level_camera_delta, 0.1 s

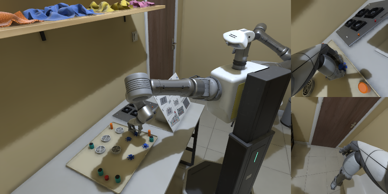R 782 457 1489, 0 100 0, -46 0 89, 104, tips 9 -10 133, 25 112 135, 7 113 135, -11 113 131. L -99 794 924, 0 100 0, 79 0 -61, 24, tips 15 -30 134, 26 -71 136, 7 -71 135, -11 -44 72. Base. Camera 819, -2 49 87, 100 5 0

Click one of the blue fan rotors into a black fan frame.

R500500500 L500500500500500500491t501495500i500506500m500505500r500500500 B500500500
